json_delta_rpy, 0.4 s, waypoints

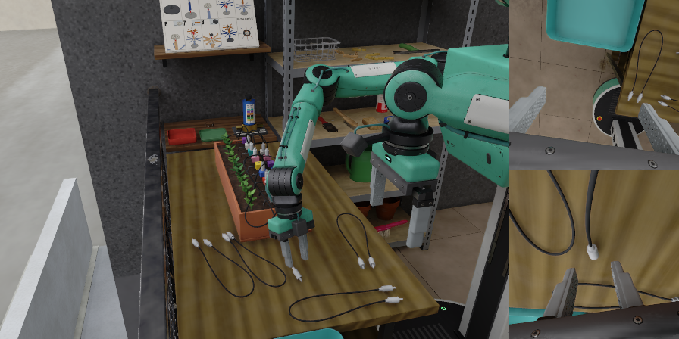R 639 67 883, -10 24 -97, -93 -37 0, 40. L 580 382 1200, 0 0 -100, 0 -100 0, 110. Base. Camera 902 882 1569, -17 -88 -45, -98 20 -2

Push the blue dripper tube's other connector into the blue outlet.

{"right": {"position": {"x": -1.3, "y": 0.9, "z": -22.2}, "rotation": {"roll": 0.4, "pitch": -0.1, "yaw": 1.0}, "grip": 0.27}, "left": {"position": {"x": -0.2, "y": -0.2, "z": 0.2}}}
